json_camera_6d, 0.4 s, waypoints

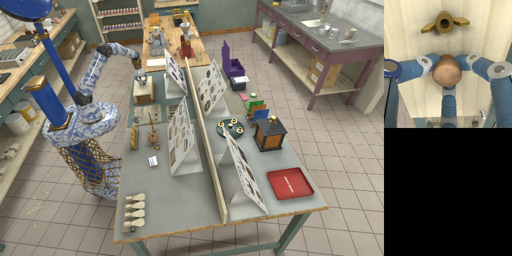R -420 -374 1850, 9 73 67, 91 21 -35, 15, tips 0 -19 144, 13 8 145, -10 8 145. Base. Camera 1095, -6 -72 -70
{"arm": {"position": [-0.420, -0.374, 1.850], "rotation": [0.397, -0.646, 0.652, 0.914, 0.210, -0.348], "gripper": 0.015, "thumb": [0.000, -0.019, 0.144], "index": [0.013, 0.008, 0.145], "middle": [-0.010, 0.008, 0.145]}, "base": [0.000, 0.000, 0.000]}

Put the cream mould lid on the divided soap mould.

{"arm": {"position": [-0.418, -0.372, 1.851], "rotation": [0.397, -0.646, 0.652, 0.913, 0.210, -0.348], "gripper": 0.000, "thumb": [0.001, 0.001, 0.133], "index": [-0.015, -0.010, 0.122], "middle": [0.014, -0.006, 0.128]}, "base": [0.000, 0.000, 0.000]}
